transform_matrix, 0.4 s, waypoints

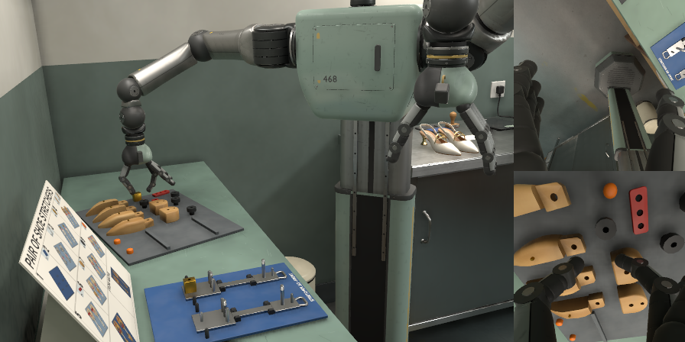R 152 -684 935, 0 0 -100, -79 61 0, 34, tips 0 -27 145, 23 103 129, 0 25 147, -23 99 132. L 498 255 1207, 0 0 -100, 0 -100 0, 126, tips 0 76 145, 23 -74 147, 0 -74 147, -23 -74 147. Base. Camera 1325 354 1429, -85 -45 -29, -45 89 -4
right matrix: -0.614 -0.789 0.001 0.152 -0.789 0.614 0.001 -0.684 -0.002 0.000 -1.000 0.935; gripper: 0.034; thumb: 0.000 -0.027 0.145; index: 0.023 0.103 0.129; middle: 0.000 0.025 0.147; ring: -0.023 0.099 0.132
left matrix: 1.000 0.001 -0.003 0.498 0.001 -1.000 0.000 0.255 -0.003 0.000 -1.000 1.207; gripper: 0.126; thumb: 0.000 0.076 0.145; index: 0.023 -0.074 0.147; middle: 0.000 -0.074 0.147; ring: -0.023 -0.074 0.147
base: 0.000 0.000 0.000

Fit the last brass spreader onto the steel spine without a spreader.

right matrix: -0.594 -0.805 -0.001 0.087 -0.805 0.594 -0.001 -0.760 0.001 0.000 -1.000 0.922; thumb: 0.000 -0.027 0.144; middle: 0.000 0.025 0.146; ring: -0.023 0.103 0.129
left matrix: 1.000 0.000 -0.001 0.498 0.000 -1.000 0.000 0.254 -0.001 0.000 -1.000 1.208
